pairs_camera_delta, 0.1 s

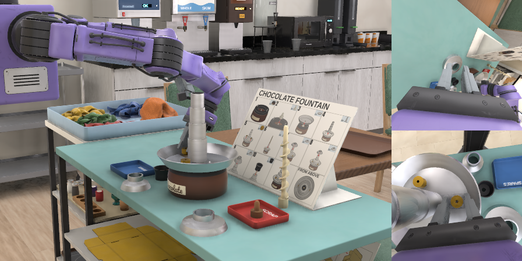R -26 53 1626, -41 91 -9, -59 -19 78, 36. L -30 -139 1948, 36 91 -20, 57 -38 -73, 26. Base. Camera 537, 0 -97 -23

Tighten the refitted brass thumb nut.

R: position x=+0 y=-1 z=+1 rotation rx=+0.0 ry=-19.6 rz=-5.1 | L: position x=+0 y=+0 z=+1 | base forward=+0 left=+0 turn_left=+0.0
